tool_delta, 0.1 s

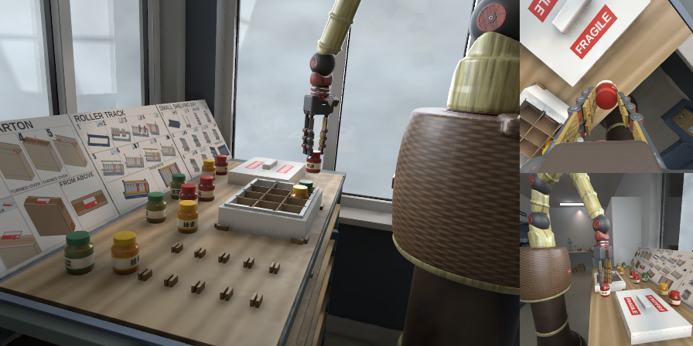R 199 234 1250, 0 100 0, 89 0 46, 40. Base. Camera 395, 1 26 97, 100 -6 0

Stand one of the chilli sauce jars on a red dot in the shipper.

R491482467500499500492 B500500500
